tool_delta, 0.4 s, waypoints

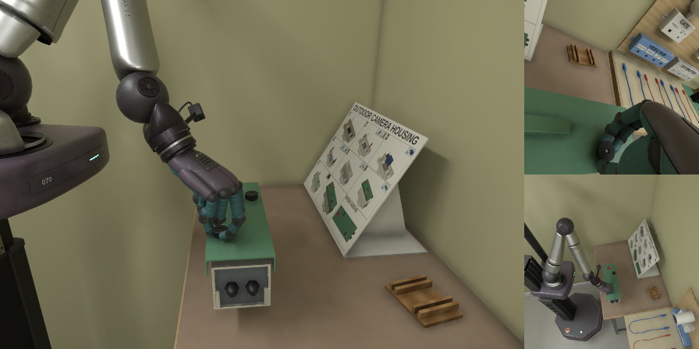R -70 295 529, 0 100 0, 92 0 -39, 16, tips 14 29 124, 25 61 125, 5 59 125, -10 43 56, -22 42 51. Base. Camera 455, 0 35 93, 100 0 0

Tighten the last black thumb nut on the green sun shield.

R501501500500500550485t504528489i497485494m500490495r500501500l501500500 B500500500
